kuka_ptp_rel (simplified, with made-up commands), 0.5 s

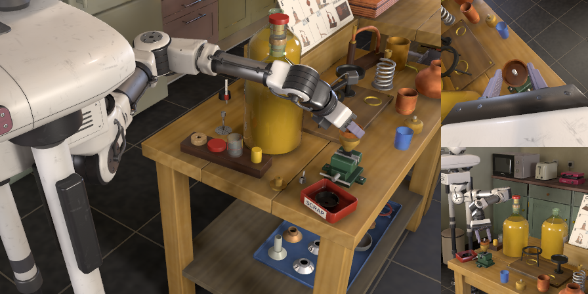R joints -35 98 89 110 -57 -64 115, 832 -216 149, 67 -24 -70, -34 -94 -1, 52. Torso joints 483. Base. Camera -134 -722 802, 59 58 -56, 70 -72 -1

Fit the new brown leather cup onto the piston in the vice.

PTP_REL {A1 0.07, A2 -0.77, A3 0.83, A4 0.09, A5 1.19, A6 0.33, A7 -0.46}
GRIP(50.6)
